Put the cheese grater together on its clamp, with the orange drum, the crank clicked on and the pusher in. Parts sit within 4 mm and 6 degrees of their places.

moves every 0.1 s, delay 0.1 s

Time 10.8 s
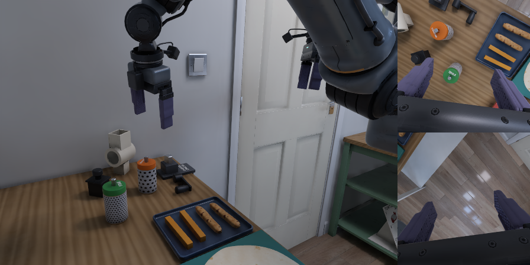C517 R582527451487599490506511599094e662455486 L471540404500597523572516432094e515463326

hold
B499498495
B495491483
B489483467
B484476452
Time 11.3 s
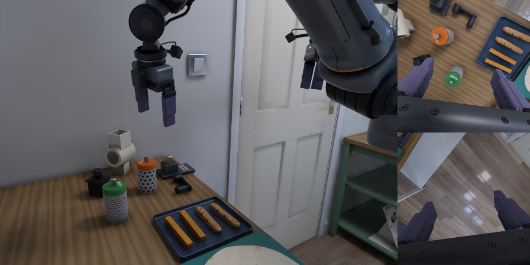C517 R586527452487599490510511599094e666455485 L474540409501597523569516430094e515463328

B480470441
B478467434
B477466432
B478468435
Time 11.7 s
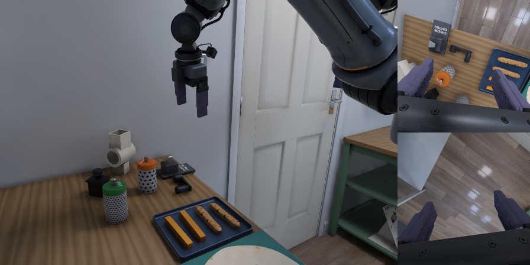C517 R616527458485599493528511595094e697455476 L498540436505597522555516418094e521463347

B481472443
B485477454
B490484468
B495493484
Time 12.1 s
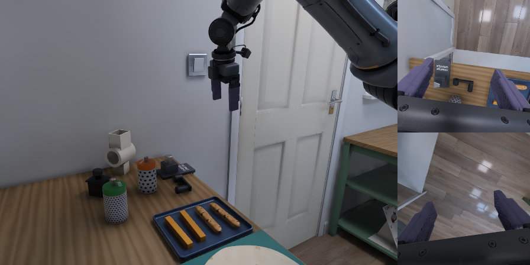C517 R642527457484599495543511590094e727455461 L522540455508597521541516410094e531463365

hold
hold
hold
hold
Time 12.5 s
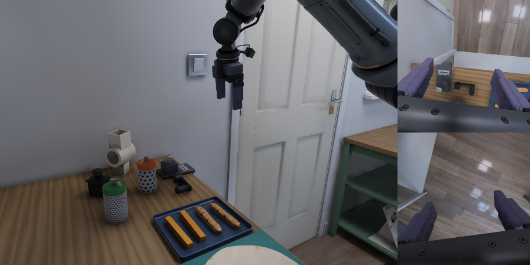C517 R643527457484599495544511589094e731455459 L523540457509597521540516410094e533463368

hold
hold
L483504501500487501486
L465509503499473501500
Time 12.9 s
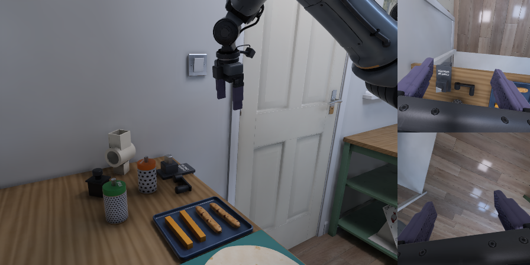C517 R643527457484599495544511589094e731455459 L521541457507597522547516413094e532464368

L454512503500464501500
L449513504501459502500
L446514503502457502500
L445513503503458502500
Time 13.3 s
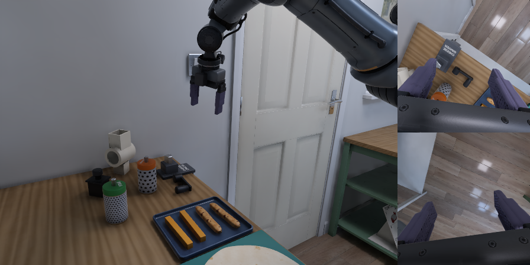C517 R643527457484599495544511589094e731455459 L499546459492597522587517454080e529468373

L445513504505458502500
L446513504507458502500
L446513504509458503500
L445513504511458503500
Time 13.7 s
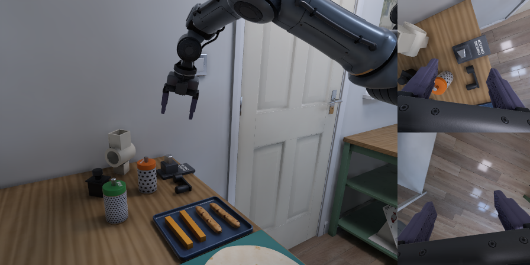C517 R643527457484599495544511589094e731455459 L475552460476595521596521516080e524475380

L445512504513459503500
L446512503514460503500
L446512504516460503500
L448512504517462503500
